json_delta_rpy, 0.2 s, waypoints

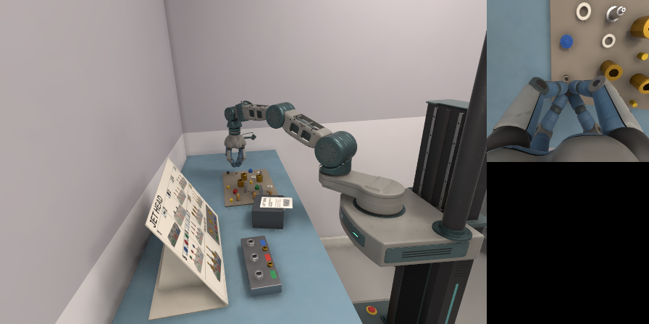R 525 -541 71, 3 -4 -100, 62 79 -1, 8, tips 0 -13 158, 15 0 157, 0 15 157, -13 0 156. Base. Camera 521 764 568, -2 -94 -35, -100 5 -6

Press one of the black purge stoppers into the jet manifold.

{"arm": {"position": {"x": -2.7, "y": 37.0, "z": 34.8}, "rotation": {"roll": 2.1, "pitch": 1.5, "yaw": 0.0}, "grip": 0.00, "thumb": {"thumb_x": 0.0, "thumb_y": 10.0, "thumb_z": -5.0}, "index": {"index_x": -14.0, "index_y": 0.0, "index_z": -7.0}, "middle": {"middle_x": 1.0, "middle_y": -14.0, "middle_z": -7.0}, "ring": {"ring_x": 11.0, "ring_y": 0.0, "ring_z": -5.0}}, "base": {"forward": 0.1, "left": 0.0, "turn_left": 0.0}}
